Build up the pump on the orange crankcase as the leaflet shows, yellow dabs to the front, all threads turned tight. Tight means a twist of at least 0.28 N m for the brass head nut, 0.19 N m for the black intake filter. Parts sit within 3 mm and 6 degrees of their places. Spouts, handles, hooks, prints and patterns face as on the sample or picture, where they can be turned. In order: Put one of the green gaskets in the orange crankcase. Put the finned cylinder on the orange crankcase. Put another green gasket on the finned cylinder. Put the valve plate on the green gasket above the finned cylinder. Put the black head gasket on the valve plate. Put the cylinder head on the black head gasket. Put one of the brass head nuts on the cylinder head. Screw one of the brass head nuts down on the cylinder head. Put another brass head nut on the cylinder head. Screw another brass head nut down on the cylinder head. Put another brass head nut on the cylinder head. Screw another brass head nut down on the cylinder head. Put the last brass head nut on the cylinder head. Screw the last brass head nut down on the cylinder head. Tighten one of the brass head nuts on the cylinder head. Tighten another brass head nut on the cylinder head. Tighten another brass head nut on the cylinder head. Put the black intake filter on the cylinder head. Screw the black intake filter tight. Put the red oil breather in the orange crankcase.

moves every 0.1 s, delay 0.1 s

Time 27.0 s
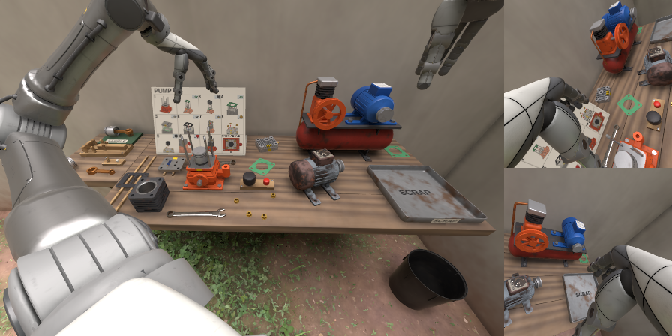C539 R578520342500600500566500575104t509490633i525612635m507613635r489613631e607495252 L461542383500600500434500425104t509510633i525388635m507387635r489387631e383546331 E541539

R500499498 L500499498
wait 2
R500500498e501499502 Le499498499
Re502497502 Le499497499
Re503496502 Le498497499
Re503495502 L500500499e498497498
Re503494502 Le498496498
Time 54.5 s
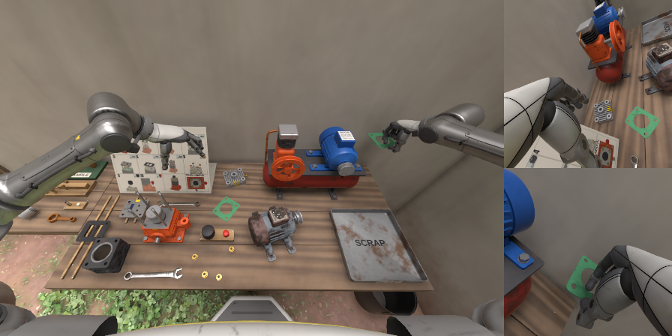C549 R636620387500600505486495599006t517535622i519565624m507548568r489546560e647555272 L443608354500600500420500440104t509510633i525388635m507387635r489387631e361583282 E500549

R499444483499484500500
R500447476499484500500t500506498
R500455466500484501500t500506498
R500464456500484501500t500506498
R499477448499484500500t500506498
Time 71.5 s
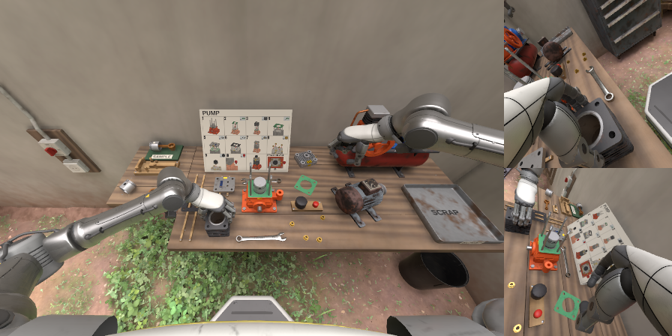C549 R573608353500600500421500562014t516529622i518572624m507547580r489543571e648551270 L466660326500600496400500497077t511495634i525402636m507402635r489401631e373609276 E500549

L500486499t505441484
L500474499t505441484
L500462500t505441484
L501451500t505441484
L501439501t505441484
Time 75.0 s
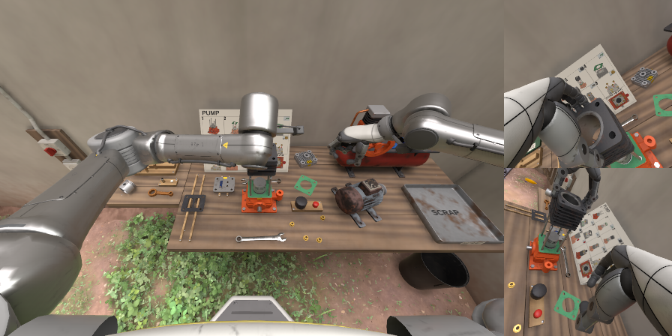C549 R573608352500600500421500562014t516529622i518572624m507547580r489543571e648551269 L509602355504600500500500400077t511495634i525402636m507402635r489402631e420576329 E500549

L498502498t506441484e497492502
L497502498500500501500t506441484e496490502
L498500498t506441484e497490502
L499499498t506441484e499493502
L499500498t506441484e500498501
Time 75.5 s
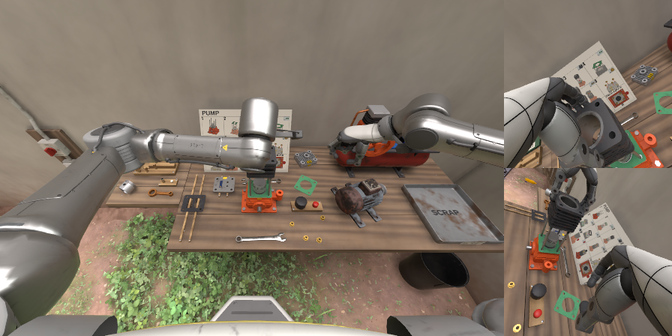C549 R573608352500600500421500562014t516529622i518572624m507547580r489543571e648551269 L508605355503600499500499400077t511495634i525402636m507402635r489402631e419573329 E500549

L499499498t506441484e500501500
L499498498t506441484
L499497498t506441484
Lt506441484
Lt506441484
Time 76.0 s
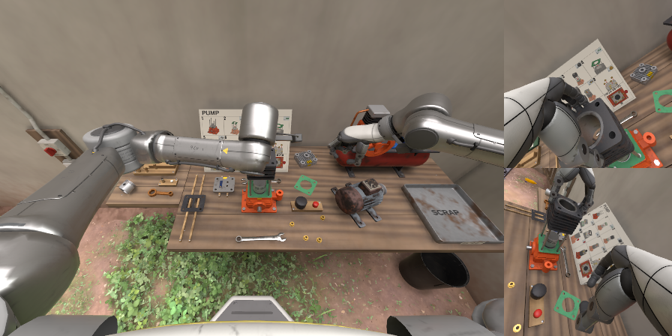C549 R573608352500600500421500562014t516529622i518572624m507547580r489543571e648550269 L508607355503600499500499400077t511495634i525402636m507402635r489402631e419574329 E500549

Lt506441484
Lt506441484
Lt506441484
L499493498t506441484
Lt506441484
Lt506441484
L498494498t506441484
Lt506441484
Lt506441484
L499498498500500501500t506441484
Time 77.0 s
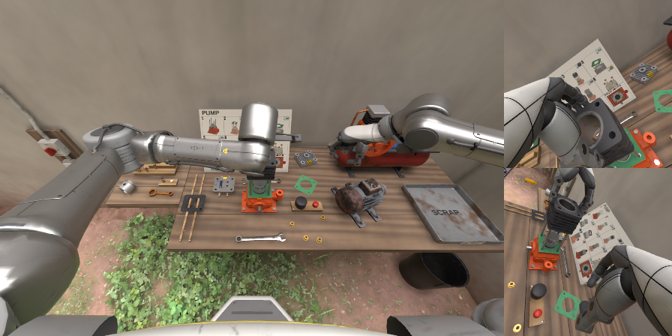C549 R573608352500600500421500562014t516529622i518572624m507547580r489543571e648550269 L508607355503600499500499400077t511495634i525402636m507402635r489401631e418574329 E500549

L499505498t506441484
L499514498t506441484e500507498
L499521498t506441484e499511496
L499524498t506441484e499514495
L499524498t506441484e499514495
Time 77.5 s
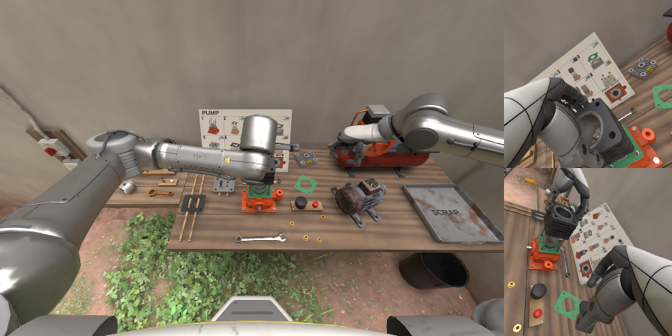C549 R573608353500600500421500562014t516529622i518572624m507547580r489543571e648551269 L508616355502600499500499400077t511495634i525402636m507402635r489401631e418577327 E500549

L498525498t506441484e499514495
L498524499t506441484e499513495
L498523498t506441484e500512495
L499518498t506441484e501509496
L499513498t506441484e501507497
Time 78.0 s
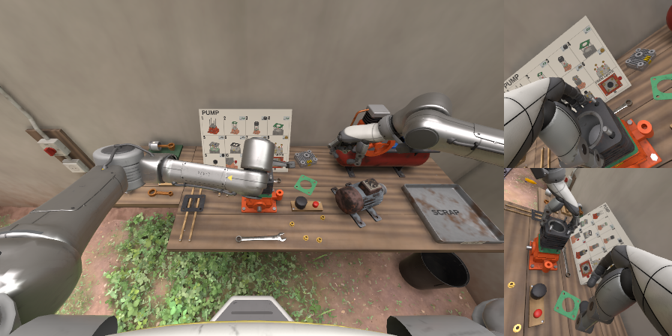C549 R573608352500600500421500562014t516529622i518572624m507547580r489543571e648550269 L508631355502600499500499400077t511495634i525402636m507402635r489401631e417585324 E500549

L499507498t506441484e501504498
L499502498t506441484e500502499
Lt506441484e501499501
Lt506441484
Lt506441484
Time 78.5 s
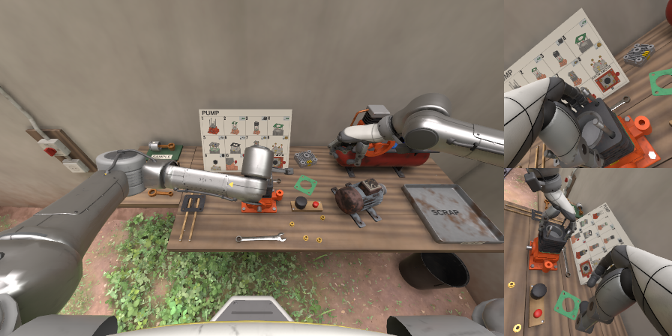C549 R573608352500600500421500562014t516529622i518572624m507547580r489543571e648550269 L508636355502600499500499400077t511495634i525402636m507402635r489401631e417588323 E500549

Lt506441484
Rt499497500i499503500 L498498498t502468497i499517500m500510499r500505500
Rt499496500 L498498498500499500500t500500499i500500501m500501500r500500501
Lt500501500i500499500m500499500r500499500
Ri500501500
L499494499t500500501i500500499m499500500r500500499
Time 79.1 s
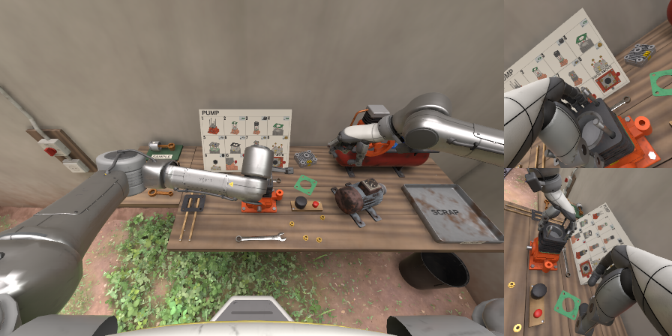C549 R573608353500600500421500562019t516526622i517575624m507547580r489543571e648551269 L508635355502600499500499400082t511498634i525400636m507400635r489400631e417589323 E500549

L499486498t500499500m500499500r500499500e501490505
L499478498t500503499i500496500m500496500r500495500
L499474498t499504499i500491500m500492500r500492500
R498503501 L496473499500502500500t499508499i500489500m500490500r500490500
R495512505 L491473499500505500500t499508500m500492500r500492500
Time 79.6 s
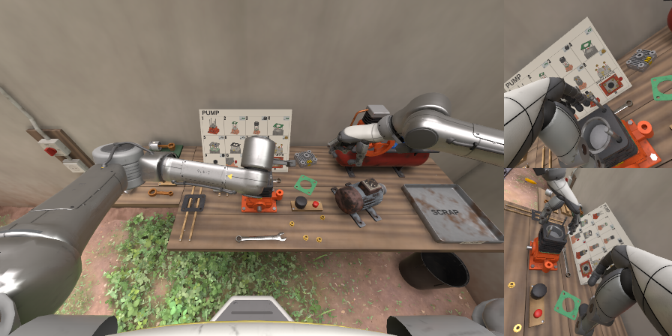C549 R573608353500600500421500562019t516526622i517575624m507547580r489543571e648551270 L508626355502600499500499400092t510501633i525393635m507393636r489393631e418584325 E500549

R491523510500499500500e493517516 L479476499500510501500
R488532514e490524520 L465479499500515501500t500502501
R487538517501499500500e488532520 L454483498500518500500
R486542518501499500500 L448485497500519500500t500499500
R486544519501498501500 L447487496500519500500t500499500m500501500r500501500e436475470
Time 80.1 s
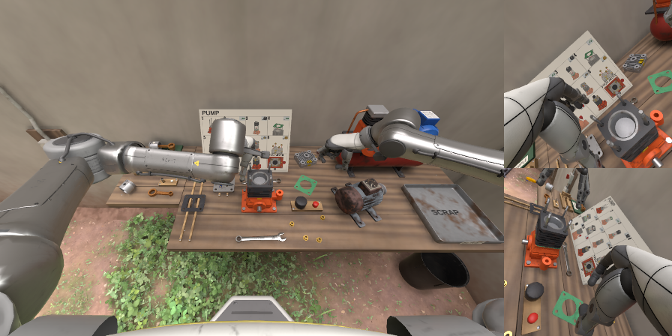C549 R568623360499600500420500560020t516526622i517575624m507547580r489543571e644560276 L493616355501600499477500403104t509508634i525388635m507388636r489387631e401575322 E500549

R486544519 L447488497500519500500i499501500m500502500r500502500
R487545519501499500500 L447490497500520501500r500503500
R486546520501499500500 L446491497500520501500i500502500m500503500r500503500
R486546520501498500500 L446492498500519500500i500502500
R486545520 L446492498499519500500
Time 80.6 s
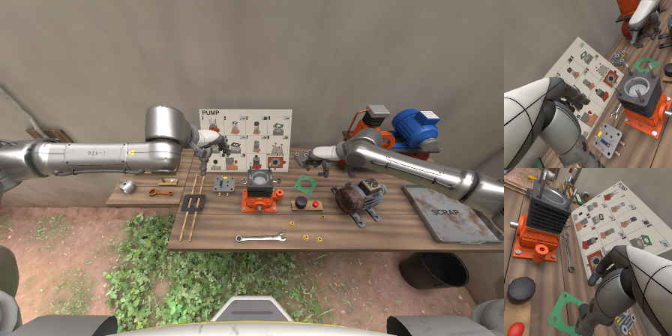C549 R562647370498600500419498558020t516526622i517575624m507547580r489543571e636578286 L467611354500600500445500416100t509507634i525390635m507390636r489390631e371562304 E500549

R487542518502499500500 L448492498499518500500
R489538516502499500500 L453492497500517500500
R491531513501499500500 L462493498500514500500e485470474
R493524511501499500500 L472495499500510500500
R496515507 L483496499500506500500
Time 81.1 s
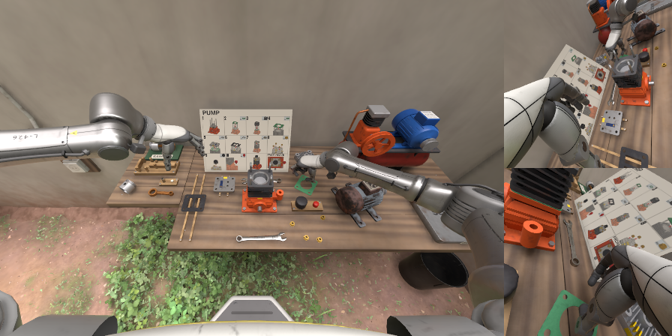C549 R556666379498600501417498556020t516526622i517575624m507547580r489543571e624591294 L444608353500600500423500436099t509507634i525391635m507391636r489391631e356545284 E500549

R499507502 L493499499500503500500
hold
L501499498
R500499499
hold
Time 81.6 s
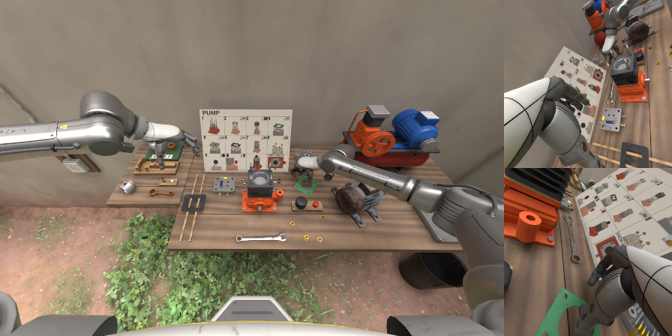C549 R555669381498600501417497556020t516526622i517575624m507547580r489543571e621593295 L441607353500600500421500439099t509507634i525391635m507391636r489391631e354542281 E500549

hold
L501500500
hold
L501500499
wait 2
R501507499
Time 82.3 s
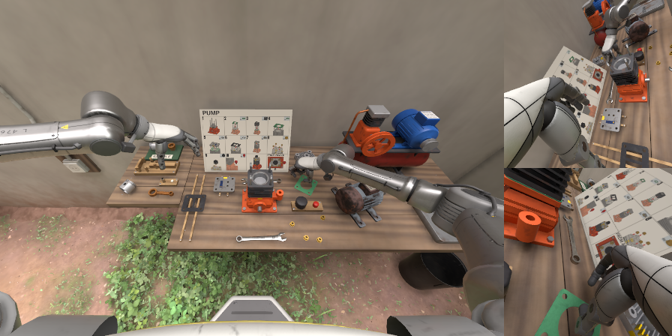C549 R555669381498600501417497556020t516526622i517575624m507547580r489543571e621593295 L441608353500600500421500439099t509507634i525391635m507391636r489391631e354542282 E500549

R501515499
R501517499
R501512500
R500508500
R500507499
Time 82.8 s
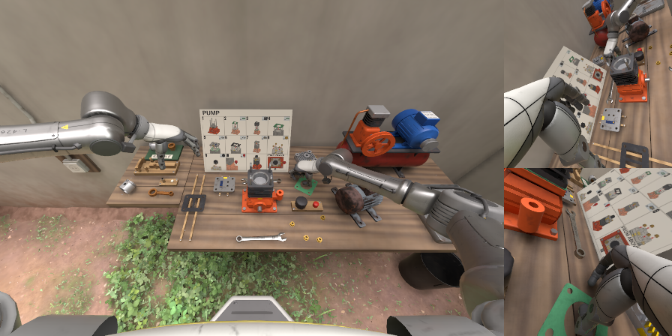C549 R556675381498600501417498556020t516526622i517575624m507547580r489543571e619596295 L441608353500600500421500439099t509507634i525391635m507391636r489391631e354542282 E500549

hold
hold
hold
Rt500502500i500498500
Rt501505500i501495500
hold
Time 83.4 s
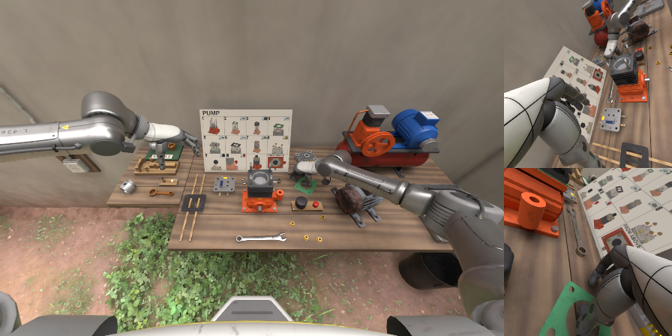C549 R556677381498600501417497556019t516526622i517575623m507547580r489543571e618597296 L441608353500600500421500439099t509507634i525391635m507391636r489391631e354542282 E500549

Rt501504500i501495500 L501499499
Rt500504500i500496500
Rt501504501i500496501
Ri500496501
Rt500504500i500496500
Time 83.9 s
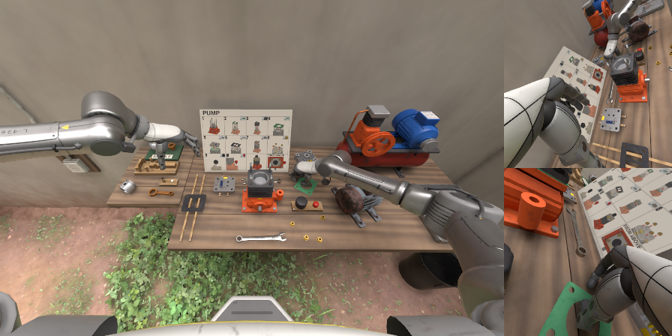C549 R556677381498600502417497556009t517533622i518569624m507547580r489543571e618597296 L441608353500600500421500439099t509507634i525391635m507391636r489391631e354542282 E500549

Rt501505500i501495500
Rt501505500i501495500
Rt501504500
Rt501505500i500496500
Ri500496500
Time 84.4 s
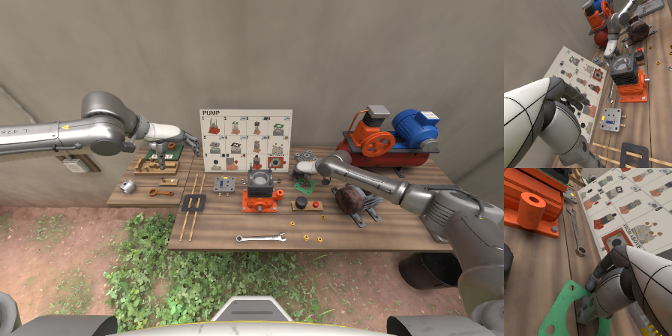C549 R556677381498600502417497556001t518538622i519563623m507547580r489543571e618597296 L441608353500600500421500439099t509507634i525391635m507391636r489391631e354542282 E500549

Rt500501500i500499500
Rt500504498i500496498m500500499r500500499
Rt500507497i501494497m500500496r500500497
Rt500507497
R501498498t500507498m500500497r500500497
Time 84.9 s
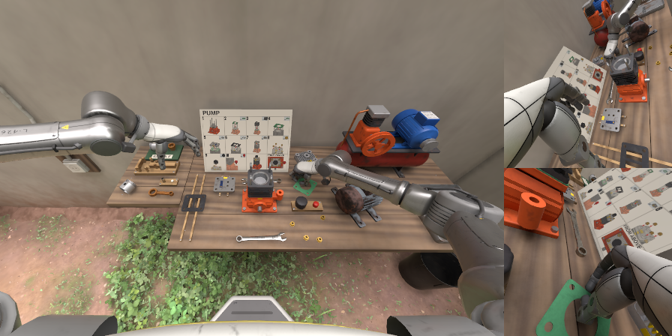C549 R556677381498600502417497556000t518539622i519563623m507547577r489543569e618597296 L441608353500600500421500439099t509507634i525391635m507391636r489391631e354542282 E500549

R501493498t500507498m500500497r500500497
R501487499500502500500
R500480500500504500500t500507497i501493497m500500497r500500497
R500470499500508500500t500507497m500500497r500501497
R500458499500511500500
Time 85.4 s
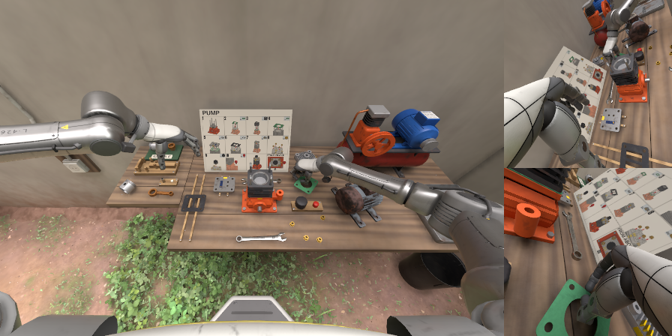C549 R556671381498600501419498559000t518539622i519563624m507547573r489543565e620595295 L441608353500600500421500439099t509507634i525391635m507391636r489391631e354542282 E500549

R500449498500514500500t500507497m500500497r500501497
R498444498500516500500
R494442497500517500500t500507498m500501497r500501498
R490442496500517500500
R484444494500517500500e500489508
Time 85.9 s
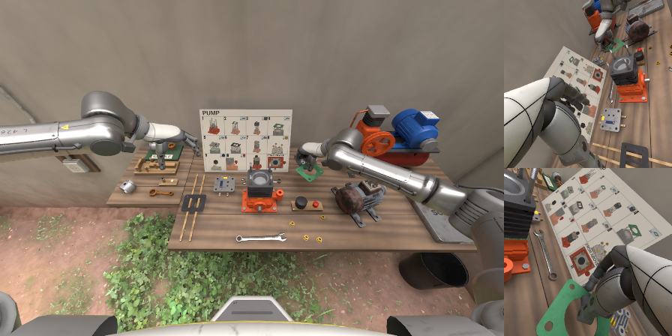C549 R554644380499600502438497578000t518539623i519563624m507548569r489545561e626590292 L441608353500600500421500439099t509507634i525391635m507391636r489391631e354542282 E500549

R477447492500517500500t500507497r500502499
R469452489500516500500
R461459486499516500500
R454470484499516500500
R449478483500517500500
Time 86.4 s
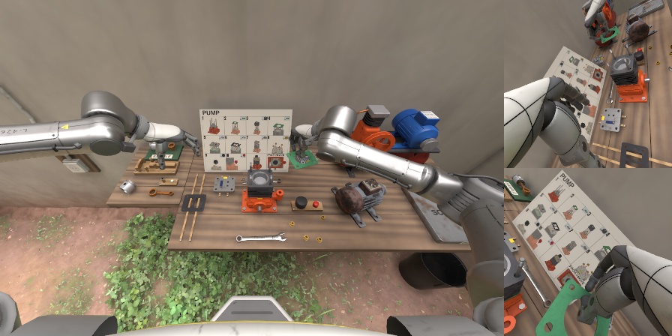C549 R540620376499600503463497593001t518539623i519563624m507548568r489547560e622587298 L441607353500600500421500439099t509507634i525391635m507391636r489391631e354542282 E500549

R445486481500517500500
R445491481500516500500t500507497
R447496481499515499500t500507497e444510528
R452500483499514499500t500507497e447508523
R466506487500511500500t500507497
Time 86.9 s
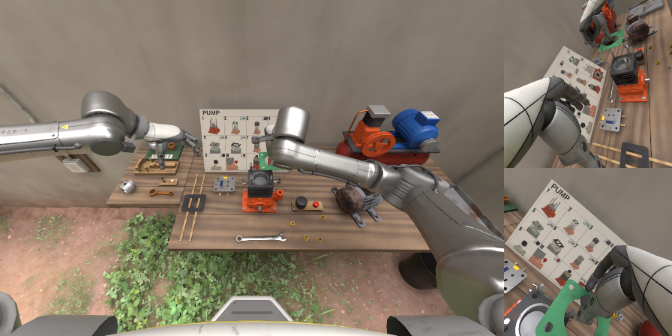C549 R513615367500600503492497600001t518539623i519563624m507548568r489547560e599593313 L441608353500600500421500439099t509507634i525391635m507391636r489391631e355542282 E500549

R481510492500507500500t500507497
R494508496t500507497
R499503498t500507497
Rt500507497
Rt500507497
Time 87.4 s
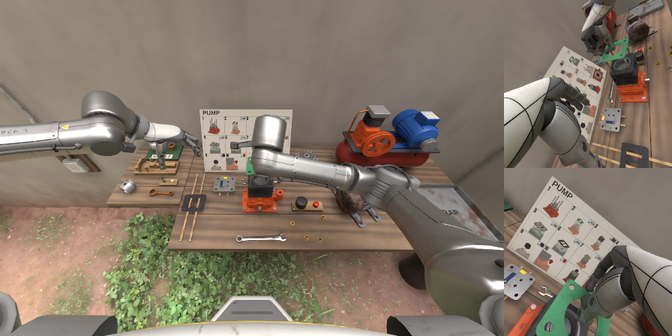C549 R505618364500600502500498600001t518539622i519563624m507548568r489547560e587597316 L441608353500600500421500439099t509507634i525391635m507391636r489391631e354542282 E500549

Rt500507497
Rt500507497
R502499499t500507497
Rt500507497
Rt500507497
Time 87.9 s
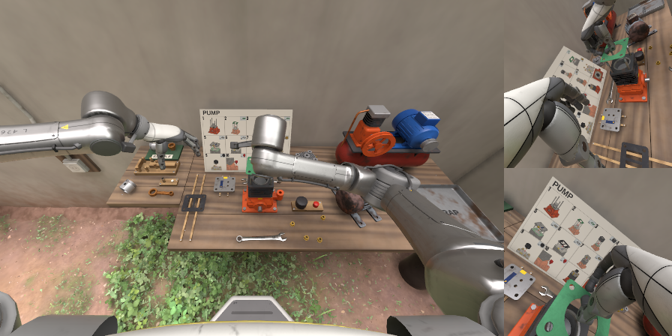C549 R506618364500600502500498600001t518539622i519563624m507548568r489547560e587597316 L441608353500600500421500439099t509507634i525391635m507391636r489391631e355542282 E500549

R502499499t499507498
Rt499507498
Rt499507497
R501501499501499500500t499507497
R501504498501497500500t499507497
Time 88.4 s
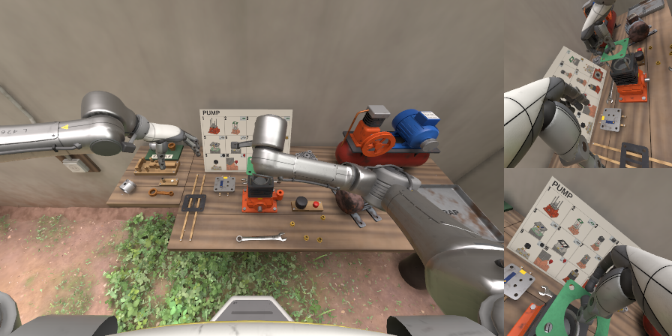C549 R506618365500600503500497600001t518539622i519563624m507548568r489547560e588597316 L441608353500600500421500439099t509507634i525391635m507391636r489391631e355542282 E500549

R502507498501495500500t499507497
R502507498501495500500t499507497
R501506498501497500500t499507497
R500504498t499507497
R501504499t499507497
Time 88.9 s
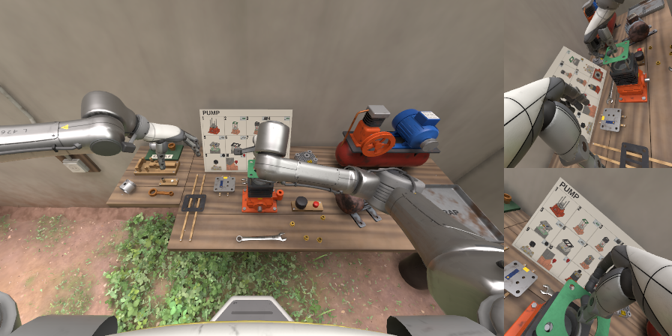C549 R506621364500600504494496600001t518539622i519563624m507548568r489547560e590598314 L441608353500600500421500439099t509507634i525391635m507391636r489391631e354542282 E500549

R501504499t499507497
R501504499t499507497
R501504499t499507497
R501503499t499507498
Rt499507498
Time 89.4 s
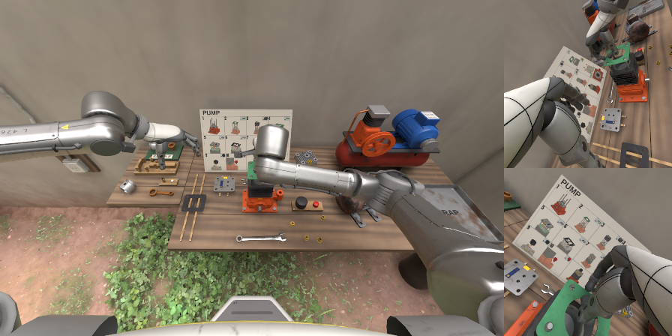C549 R506624364500600504494496600001t518539622i519563624m507548568r489547560e590599313 L441608353500600500421500439099t509507634i525391635m507391636r489391631e355542282 E500549

R501500499t499507497
Rt499507497
Rt499507497
R501503499t499507497
R501510499498500499500t499507497
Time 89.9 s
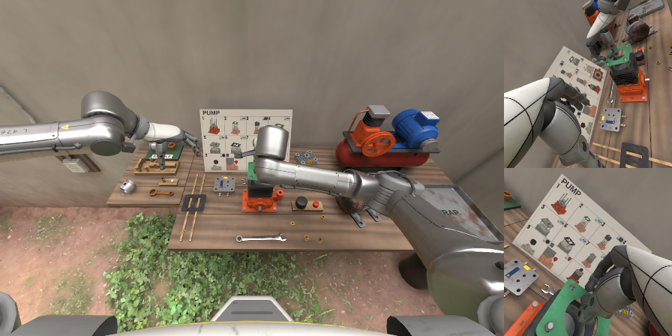C549 R506624364500600504494496600001t518539622i519563624m507548568r489547560e590599313 L441608353500600500421500439099t509507634i525391635m507391636r489391631e355542282 E500549

R501516499497500499500t499507497
R500519499t499507497
R501517499t499507497
R501512499t499507498
R501507499t499507498e502500499
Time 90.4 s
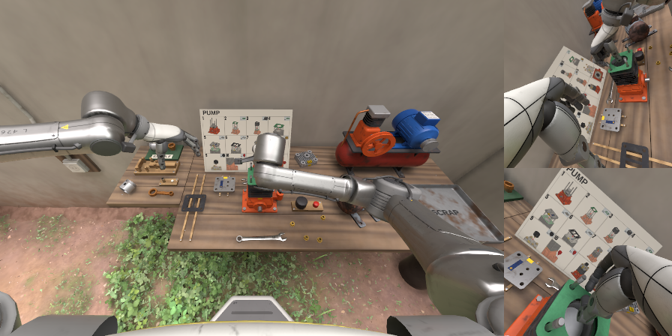C549 R506633364501600501493499600001t518539622i519563624m507548568r489547560e590602311 L441608353500600500421500439099t509507634i525391635m507391636r489391631e355542282 E500549

Rt499507497
Rt499507497
Rt499507497
Rt499507497
Rt500504499i501497499
Rt500500501i500499500
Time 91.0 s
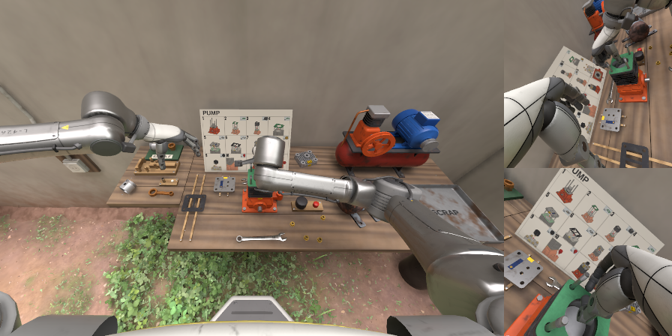C549 R506634364501600502494498600001t518539622i519563624m507548568r489547560e590603311 L441608353500600500421500439099t509507634i525391635m507391636r489391631e355542282 E500549

Rt500499500i500501500
hold
R501494499t500498499i500502500
R501484499t499495500i499505500m500499505r500498505
R502476499t499494500i499505500m500498508
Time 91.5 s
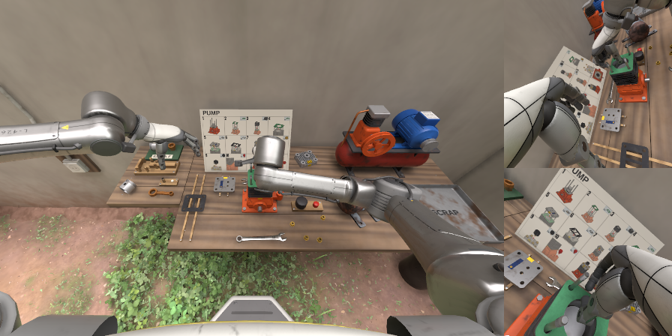C549 R506633364501600502494499600002t518538622i519564624m507548568r489547560e590602311 L441608353500600500421500439099t509507634i525391635m507391636r489391631e355542282 E500549

R502471499500499500500t499496500m500499509r500499506
R510471497500495500500m500500507r500499506 L504504501500498500500
R524473495500490500500r500499505 L508513505499493500500
R540478493499486500500r500499504e548480488 L514526509499488500500
R551482492499483501500m500500501r500499502e560477478 L520536514499483499500
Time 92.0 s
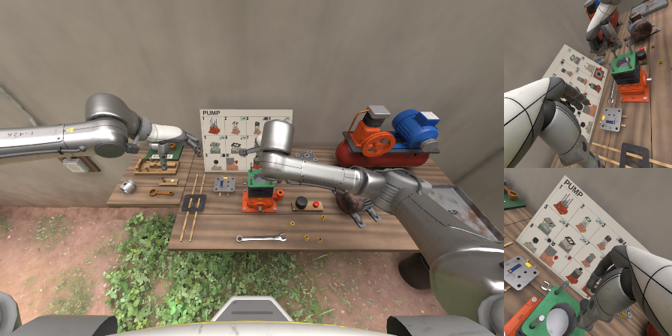C549 R510621364501600502487498599009t517532622i518569624m507547579r489544569e595597313 L442610354500600499423500436099t509507634i525391635m507391636r489391631e356545284 E500549

R556486491499481501500 L523543516499480498500
R557488490500480500500 L525547517499478498500
R557489489500480500500 L524549518500477498500
R557490490499481500500 L524549519500477498500
R558491490499481501500 L524549518500477498500
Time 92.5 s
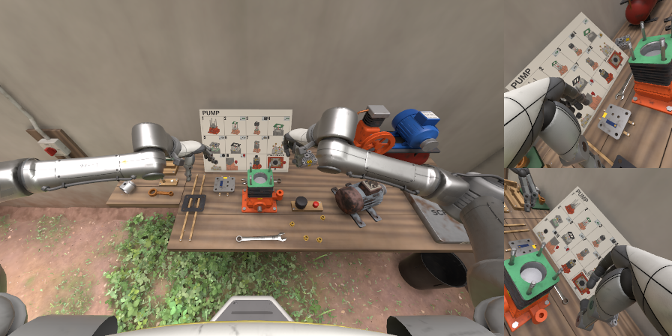C549 R536613359501600502455499589009t517532622i518569624m507547580r489543571e625584297 L453632363504600497450499414099t509507634i525391635m507391636r489391631e364569294 E500549

R558492490499481501500 L525549518500477498500
R556492490499481501500 L523547517501478498500e539551510
R552492492499483500500 L521543516501480498500
R543493493500486500500 L517536513501483499500
R532495495500489500500 L513529510501487499500
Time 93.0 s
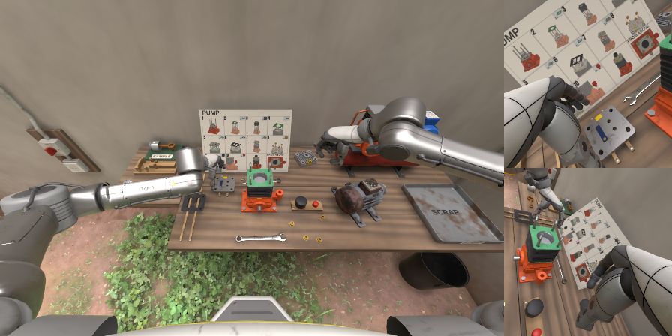C549 R564609354500600501429499570009t517532622i518569624m507547580r489543571e645563275 L464655372509600498486499401099t509507634i525391635m507391636r489391631e381596300 E500549

R519497496499493500500 L508518507501492499500
R508498498 L503508502501496500500
R501498499 L500501500
hold
hold
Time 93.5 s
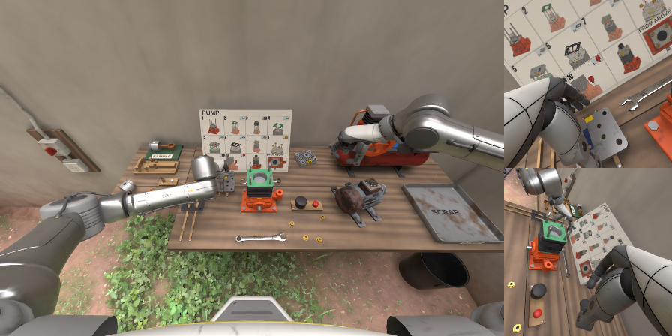C549 R574608353499600500421499562009t517532622i518569624m507547580r489543571e648556269 L469664376509600500499500400099t509507634i525391635m507391636r489391631e390604300 E500549

hold
hold
R498500498
L498499500
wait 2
R499499499
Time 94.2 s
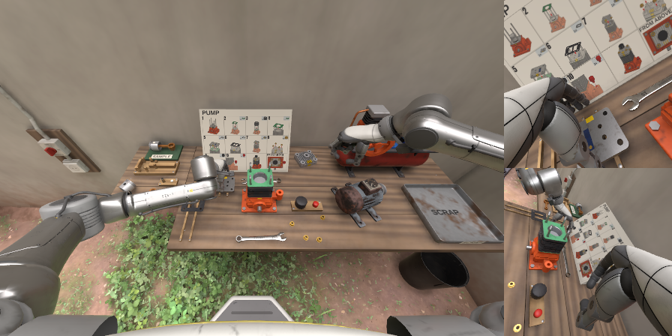C549 R573608353500600500422500562009t517532622i518569624m507547580r489543571e648556269 L468664376509600500499500400099t509507634i525391635m507391636r489391631e390604300 E500549

L500500499
L500505499
L500511499500500499500
L499515499
L499514499
L500511498
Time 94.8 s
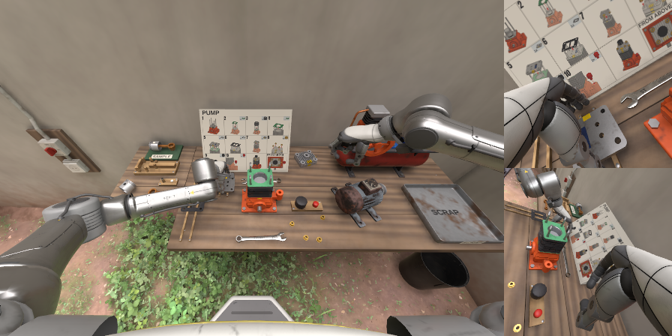C549 R573608353500600500422500562009t517532622i518569624m507547580r489543571e648556269 L468668376510599500499500400099t509507634i525391635m507391636r489391631e391606299 E500549

L500507499
L499504499
hold
hold
hold
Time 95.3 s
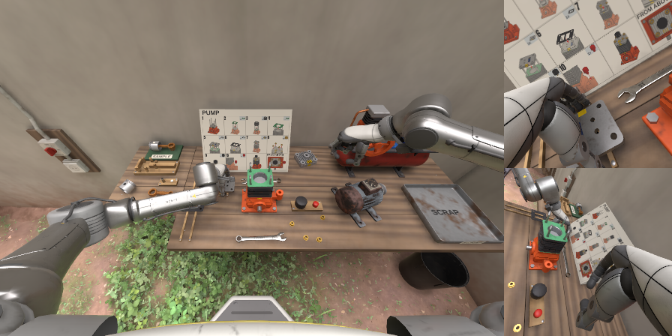C549 R573608353500600500422500562009t517532622i518569624m507547580r489543571e648556269 L469672376510599500499500400099t509507634i525391635m507391636r489391631e392608298 E500549

Lt501497500i500504500m500503500r500504500
Lt501495500i500506500m500504500r500505500
Li500505500m500504500r500505500
Lt501496500i500505500m500504500r500505500
Lt501495500i500505500m500505500r500505500
Lt501495500i500505500m500505500r500505500
